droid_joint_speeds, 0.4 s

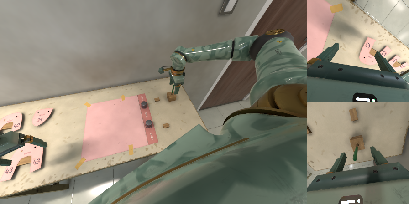R joints 90 69 -107 101 -121 81 -59, 430 -399 114, 1 -2 -100, 94 -33 1, 74. L joints 66 60 -70 100 108 -105 72, 458 339 139, 0 0 -100, 0 100 0, 110. Torso joints 373. Base. Head -33 54. Camera 115 -40 600, 49 -32 -81, -55 -84 0

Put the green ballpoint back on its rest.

[0.58, 0.26, -0.13, 0.49, -0.03, 0.49, -0.04, 0.27, 0.01, 0.01, 0.00, 0.02, 0.02, -0.02, 0.01, 0.00, -0.006, 0.000, 0.000, 0.000, 0.00, 0.00]
